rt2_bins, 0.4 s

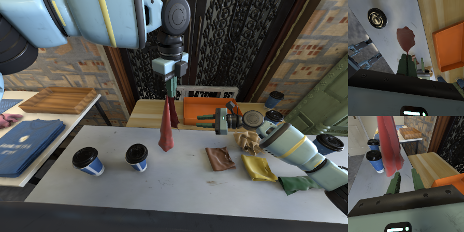R 537 -97 223, 24 92 -32, 96 -18 20, 30. L 509 31 397, 0 1 -100, 81 -58 0, 2. Base. Head 3 45. Camera 160 4 630, 71 4 -71, 5 -100 0

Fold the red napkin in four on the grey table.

0 139 166 121 105 128 159 186 128 128 128 128 128 128 244 128 128 128 128 128
